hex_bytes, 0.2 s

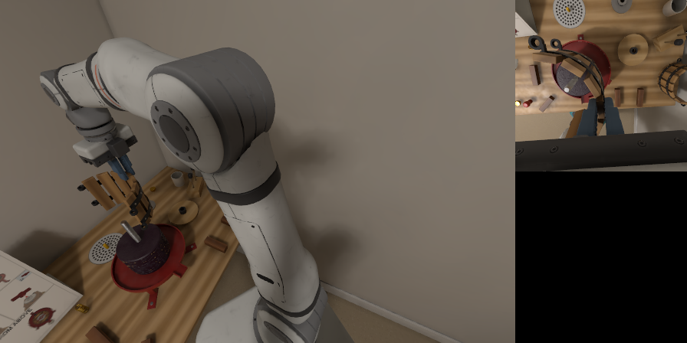R -353 362 380, 0 100 0, 39 1 92, 10. Base. Camera 765, 0 68 73, 100 0 0

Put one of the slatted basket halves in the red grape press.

7B189F9A0800800800FFF800800800
